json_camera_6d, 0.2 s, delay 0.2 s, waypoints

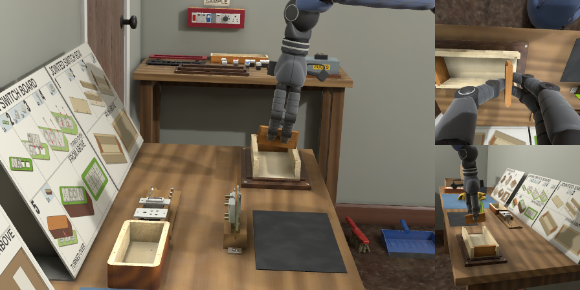R 137 -30 1625, -17 96 24, -5 23 -97, 6, tips 0 -13 176, 15 14 178, -15 15 178. Base. Camera 503, 3 -97 -26
{"arm": {"position": [0.137, -0.030, 1.625], "rotation": [0.985, 0.175, -0.008, -0.049, 0.231, -0.972], "gripper": 0.006, "thumb": [0.000, -0.013, 0.176], "index": [0.015, 0.014, 0.178], "middle": [-0.015, 0.015, 0.178]}, "base": [0.000, 0.000, 0.000]}

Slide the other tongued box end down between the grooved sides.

{"arm": {"position": [0.141, -0.019, 1.625], "rotation": [0.987, 0.160, 0.005, -0.031, 0.223, -0.974], "gripper": 0.000, "thumb": [0.000, 0.012, 0.163], "index": [0.015, -0.006, 0.168], "middle": [-0.015, -0.006, 0.169]}, "base": [0.000, 0.000, -0.001]}
